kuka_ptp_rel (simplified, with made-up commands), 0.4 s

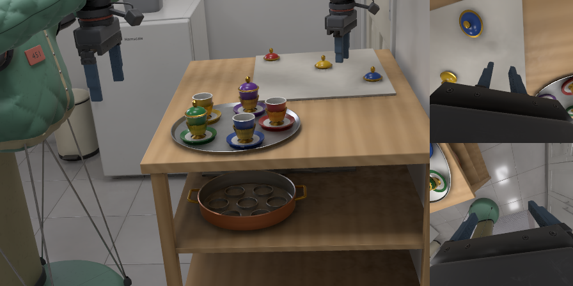R joints 106 82 -82 130 -73 107 -129, 513 -431 243, 0 0 -100, 0 -100 0, 110. L joints 107 30 -114 74 109 -80 19, 953 198 100, -1 0 -100, -34 -94 0, 34. Torso joints 577. Base. Camera 972 -1500 594, -21 89 -40, 98 19 -9

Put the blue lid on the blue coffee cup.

R: PTP_REL {A1 -0.05, A2 0.07, A3 -0.03, A4 0.09, A5 -0.06, A6 -0.08, A7 -0.01}
L: PTP_REL {A1 -3.98, A2 -3.39, A3 0.55, A4 -14.87, A5 0.69, A6 -1.46, A7 -10.59}
SET_torso({t1 1.0})
